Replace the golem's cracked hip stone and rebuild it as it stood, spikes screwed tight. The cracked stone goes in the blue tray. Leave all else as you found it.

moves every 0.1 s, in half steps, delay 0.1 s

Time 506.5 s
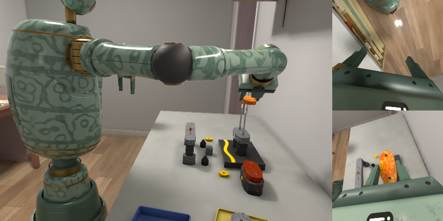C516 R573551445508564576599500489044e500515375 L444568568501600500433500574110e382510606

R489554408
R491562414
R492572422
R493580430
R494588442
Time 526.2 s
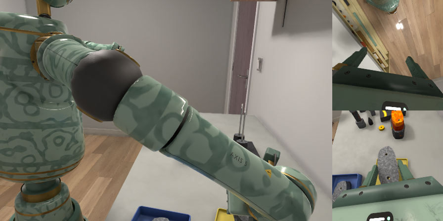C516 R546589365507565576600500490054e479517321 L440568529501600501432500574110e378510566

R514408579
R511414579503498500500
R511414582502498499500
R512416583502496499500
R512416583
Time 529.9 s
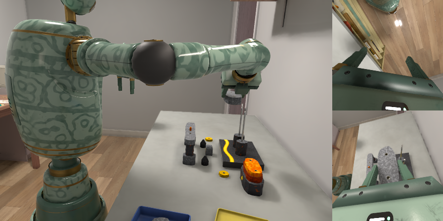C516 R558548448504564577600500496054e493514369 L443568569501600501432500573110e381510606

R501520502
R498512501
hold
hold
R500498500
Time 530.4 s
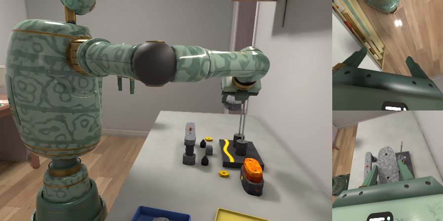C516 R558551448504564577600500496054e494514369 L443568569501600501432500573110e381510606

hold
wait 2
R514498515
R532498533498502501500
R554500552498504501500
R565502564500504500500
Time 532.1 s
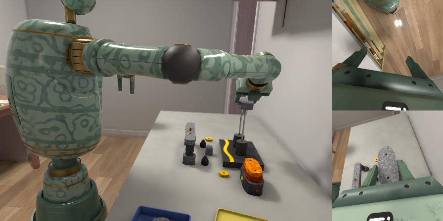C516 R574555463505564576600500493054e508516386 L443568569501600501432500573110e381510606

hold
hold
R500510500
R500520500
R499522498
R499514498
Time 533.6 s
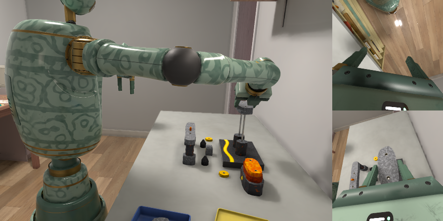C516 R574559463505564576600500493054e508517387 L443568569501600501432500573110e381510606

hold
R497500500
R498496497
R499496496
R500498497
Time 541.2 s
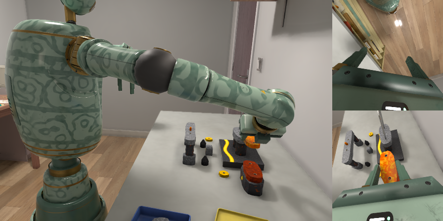C516 R567570423509565576599500489044e493517369 L443568569501600501432500573110e381510606

R477420577502502499500
R475428581501502502500
R473440587501502502500
R474452589500504500500
R478476568
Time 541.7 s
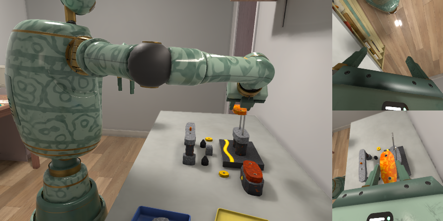C516 R561553445511565575599500486044e492515368 L443568569501600501432500573110e381510606

R485498544
R494506519503500500500
hold
hold
hold
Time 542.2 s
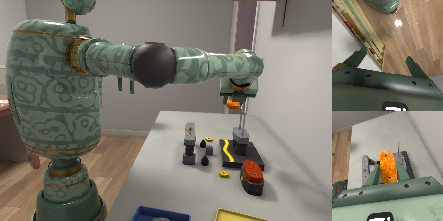C516 R559553451511564576599500486044e493515369 L443568569501600501432500573110e381510606

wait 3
R512500513
R530500527
R549502546
R560502555
R554504550
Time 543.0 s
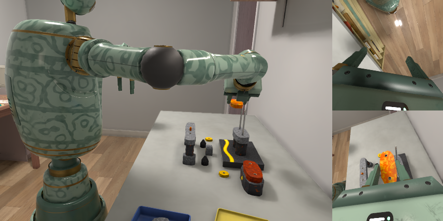C516 R567554457510564576599501486044e502518378 L443568569501600501432500573110e381510606

R538506534
R520504517
hold
R500502500
R499506498
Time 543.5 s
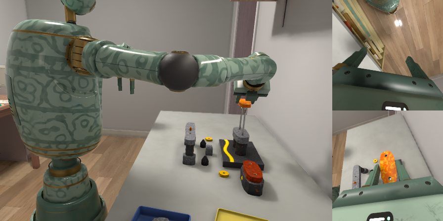C516 R574555464511564576599500486044e506520384 L443568569501600501432500573110e381510606

R499508498
R499508498
hold
hold
R498498501
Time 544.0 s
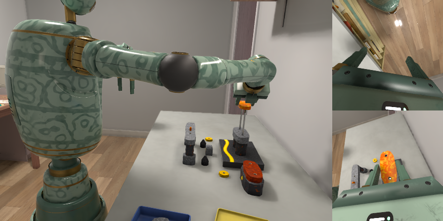C516 R574557463511564576599500486044e506520384 L443568569501600501432500573110e381510606

hold
R498500501
R499510498
R499522498
R500522500
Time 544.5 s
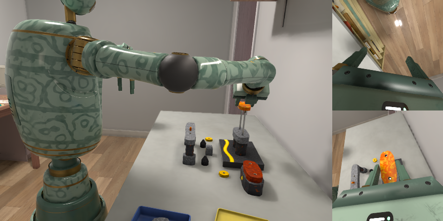C516 R574559463511564576599500486044e506520384 L443568569501600501432500573110e381510606

R500514500
R499506498500502500500
hold
hold
hold
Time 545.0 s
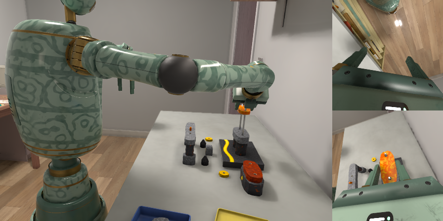C516 R574562463512564576599500485044e506521384 L443568569501600501432500573110e381510606

R498512501
R498530501
R500556500
R499576498
R499578498
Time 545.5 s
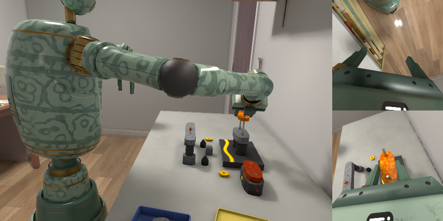C516 R574570464511564576599500485044e507523385 L443568569501600501432500573110e381510606

R497568500
R499544498
R500524500
R500508500
hold
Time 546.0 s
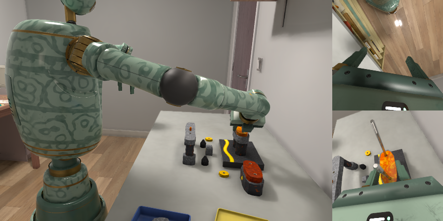C516 R574583463512564576599500485044e507529387 L443568569501600501432500573110e381510606

hold
R499502498500500500514
hold
hold
hold
R498494501
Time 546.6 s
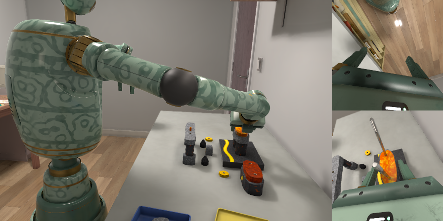C516 R574583463512564576599500485058e507529387 L443568569501600501432500573110e381510606

R498474501
R499454496
R496454478
R492470456
R492490429
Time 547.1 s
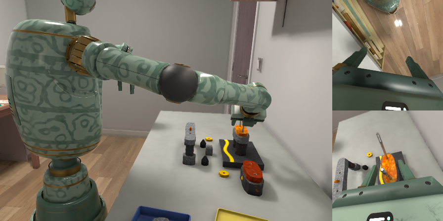C516 R574576461512564576599500485058e505525383 L443568569501600500432500573110e381510606

R491508410500498500503
R487520402
R487524402
R489526404
R489528404
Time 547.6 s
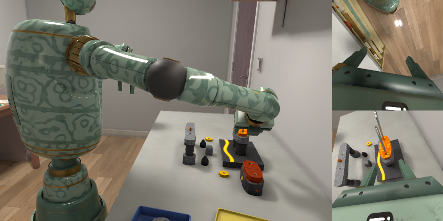C516 R571579437511564576599500485061e498523374 L443568569501600500432500573110e381510606

R488530407
R489530414500500500503
R492524432
R494516455
R496508481
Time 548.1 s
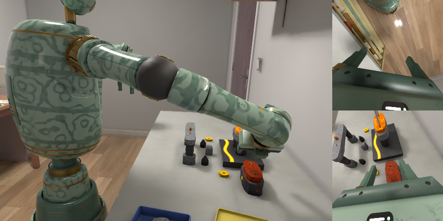C516 R568586416512564576599499485064e495522371 L443568569501600501432500573110e381510606

hold
R500500500
hold
hold
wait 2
R504514499500496500500
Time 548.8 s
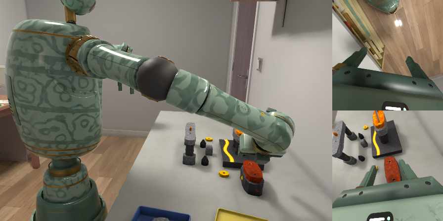C516 R568587414511564576599500485064e495523371 L443568569501600501432500573110e381510606

R509530498501494502500
R509548498
R504558499500498500500e521530532
R500546500
R500524500
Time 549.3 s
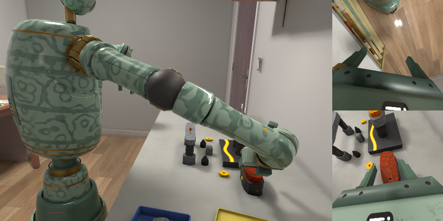C516 R569598414509564577599500489064e500530379 L443568569501600501432500573110e381510606

R499510498
R500502500
hold
R500500500498500501481
hold
hold
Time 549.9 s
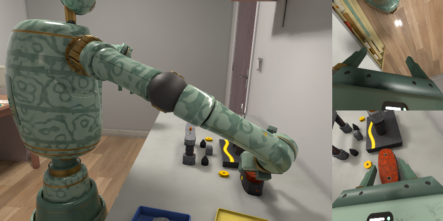C516 R569599414508564576599501489049e501531379 L443568569501600501432500573110e381510606

R499498498500500500494
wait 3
R500490500
R500478500
R498452501
R496424505
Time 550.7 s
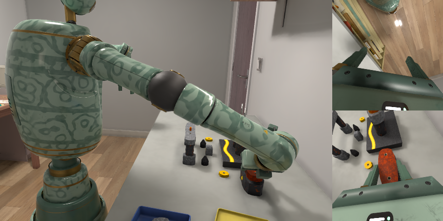C516 R570597414508565576599501489048e500528377 L443568569501600501432500573110e381510606

R495406514
R492400523502500499500
R488402534
R487406542
R482414553
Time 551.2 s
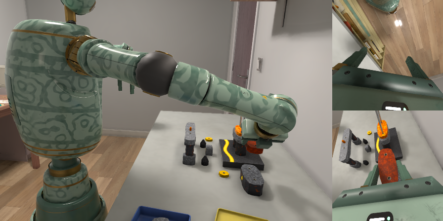C516 R568573420509564576599500488048e493517369 L443568569501600501432500573110e381510606

R479422563
R478432571500500500500
R477440579
R474454586502502499500
R473468585
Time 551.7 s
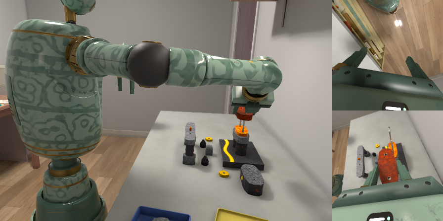C516 R563555438509565576599500488048e492515368 L443568569501600501432500573110e381510606

R479486565
R487500542
R493506518
hold
hold
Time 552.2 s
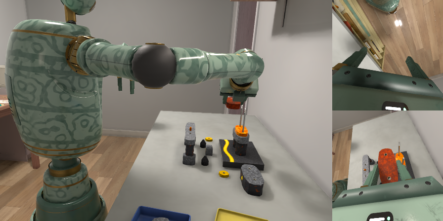C516 R559553451510564576599500487048e493515369 L443568569501600501432500573110e381510606

hold
hold
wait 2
R515498514
R531500529
R552502546
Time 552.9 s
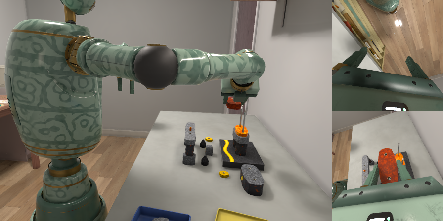C516 R562553453509564576599500488048e496517372 L443568569501600501432500573110e381510606

R562502554
R556504548500502500500e546516558
R539506536e533506545
R520504517
R506502505
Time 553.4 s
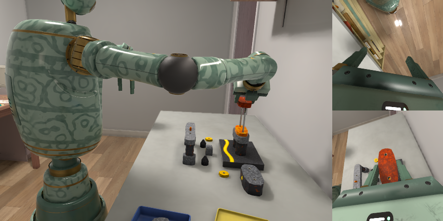C516 R574555464510564576599501487048e507521385 L443568569501600501432500573110e381510606

R500502500
R499506498
R499508498
R499506498
hold
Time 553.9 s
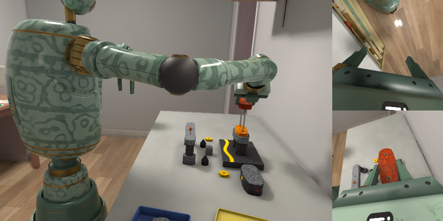C516 R574557464510564576599500487048e507522385 L443568569501600501432500573110e381510606

R500500500
hold
hold
R497512500
R497522500
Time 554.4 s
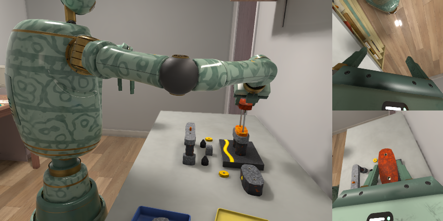C516 R574558464510564576599500487048e507522385 L443568569501600501432500573110e381510606

R499522498
R500512500
R498506501
hold
hold
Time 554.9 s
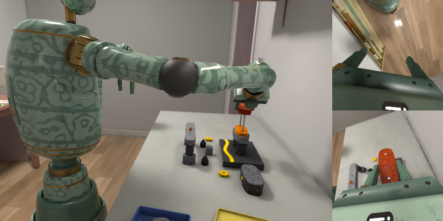C516 R574561464510564576599500487048e507523385 L443568569501600501432500573110e381510606

R499498498
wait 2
R499522498
R499552498
R500578500
R500584500
R499562498
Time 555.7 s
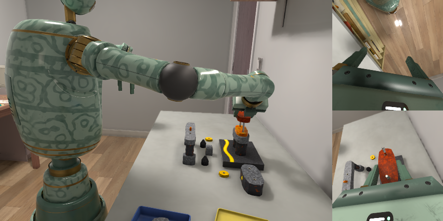C516 R574574464510564576599500487048e507528387 L443568569501600501432500573110e381510606

R497532500
R499510498
hold
hold
hold
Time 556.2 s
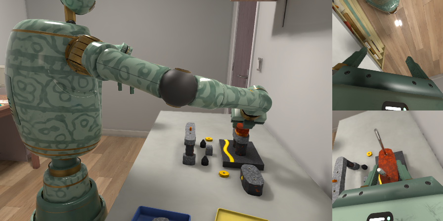C516 R574580464510564576599500487048e507530387 L443568569501600501432500573110e381510606

R500502500500500500515
hold
hold
R497498500
R497488500
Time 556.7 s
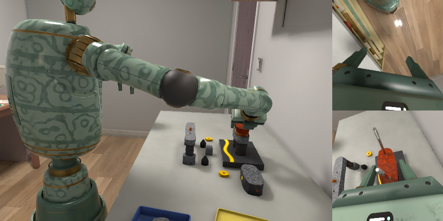C516 R574580464510564576599501487063e507530387 L443568569501600501432500573110e381510606

R499472498
R498458491496500501500
R498456477488500501500
R495470459480500503503
R493492443472500503500
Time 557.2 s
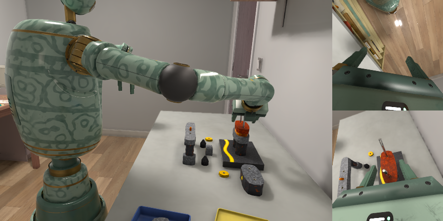C516 R574572460510568572599500487064e506526385 L443568569501600501432500573110e381510606

R492512436468500504500
R492522432464500505500
R490528433464500505503
R490532433465500503500
R492536432465500503500
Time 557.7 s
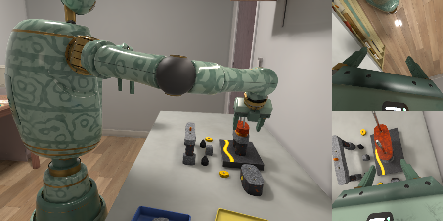C516 R571578442506588546599500486069e505521382 L443568569501600501432500573110e381510606

R493538430464500505500
R492538432465500506503
R490540433466500505500
R490542433465502503500
R492544432465502503500
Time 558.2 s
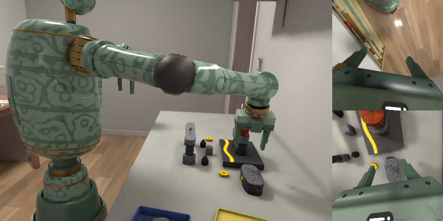C516 R569588423502599516599500486072e504521382 L443568569501600501432500573110e381510606

R493540443471500504500
R495532459480500503500
R495520476488500501503
R497508490
hold
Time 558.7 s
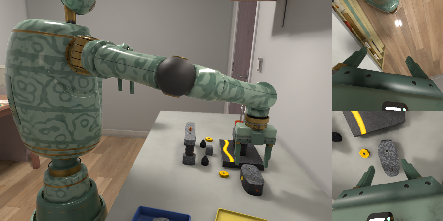C516 R568596414500600500599500486075e505522382 L443568569501600501432500573110e381510606

hold
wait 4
R506512498498496501500
R509528496498492501500
R508548497
R503556500
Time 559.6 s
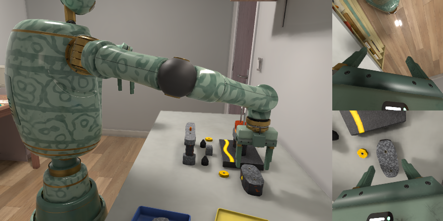C516 R569599414499600500599501489075e507525385 L443568569501600501432500573110e381510606

R500546500
R499526498
R500510500
hold
hold
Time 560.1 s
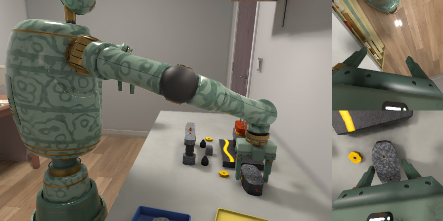C516 R569608413500600500599500489075e507528387 L443568569501600501432500573110e381510606

R499498498500500500483
hold
hold
R500498500500500500494
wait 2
R499490498
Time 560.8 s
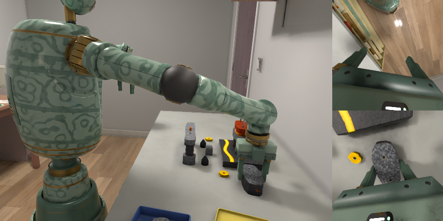C516 R569608414499600500599501489062e507528387 L443568569501600501432500573110e381510606

R497478500
R498444501
R498414504
R498390507
R495384514
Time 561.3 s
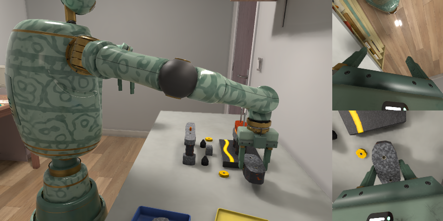C516 R569592414500600500599500489062e506522383 L443568569501600501432500573110e381510606

R493384520
R490386527500500500500
R489390538
R485396551500502500500
R480406567e514470522
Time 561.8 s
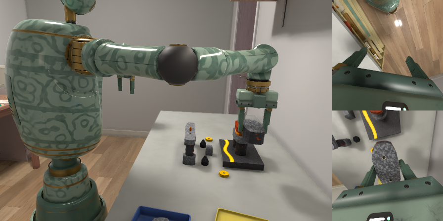C516 R567564423500600500599500489062e506514384 L443568569501600501432500573110e381510606

R477418579500502500500e517470530
R472438590e521476539
R469456600500502500500e523482545
R469478605
R469494603500502500500
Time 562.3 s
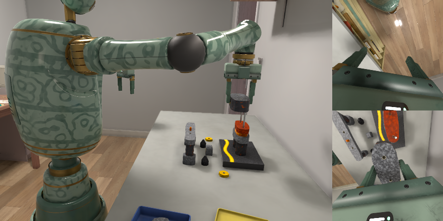C516 R560551447500600499599500487062e512509394 L443568569501600501432500573110e381510606

R475504583
R482506553
R491504524
R496500508
hold
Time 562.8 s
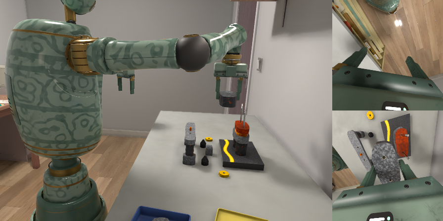C516 R556553460500600499599500486062e515510402 L443568569501600501432500573110e381510606

hold
hold
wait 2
R515496504502502499500
R536496508
R560498513
